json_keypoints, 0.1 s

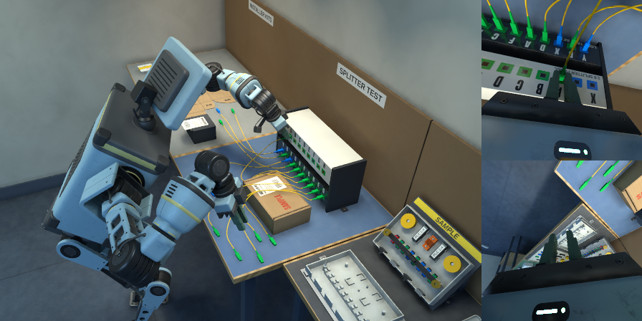R 449 -417 271, 37 -10 -92, 29 96 1, 19. L 664 166 168, 48 17 -86, -33 94 0, 11. Base. Camera 391 -1278 1149, 5 79 -61, 100 -6 0
{"right": {"points": [404.5, -404.9, 382.1, 443.2, -435.9, 271.1, 454.7, -398.3, 271.5]}, "left": {"points": [606.1, 145.4, 270.9, 658.5, 180.1, 167.5, 668.7, 151.3, 167.5]}, "base": [0.0, 0.0, 0.000]}

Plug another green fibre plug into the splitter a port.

{"left": {"points": [605.6, 144.6, 270.9, 656.2, 184.0, 167.5, 669.8, 145.8, 167.5]}}
